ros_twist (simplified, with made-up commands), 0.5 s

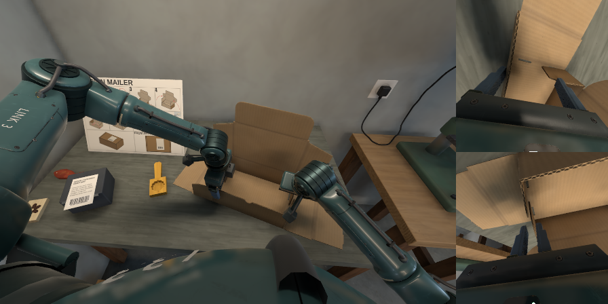R 467 -97 88, 45 -4 -89, 11 99 1, 17. L 456 138 71, 21 0 -98, 98 -4 21, 97. Base. Head 15 46. Camera 104 21 588, 67 18 -72, 26 -96 0

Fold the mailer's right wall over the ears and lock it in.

right_twist: {linear: {x: -0.042, y: -0.193, z: 0.010}, angular: {x: 0.02, y: 0.42, z: 0.11}}
right_gripper: {position: 0.009}
left_twist: {linear: {x: 0.000, y: 0.000, z: 0.000}, angular: {x: 0.00, y: 0.00, z: 0.00}}
left_gripper: {position: 0.095}
cmd_vel: {linear: {x: 0.000, y: 0.000}, angular: {z: 0.000}}
head: {pan: 0.00, tilt: 0.00}
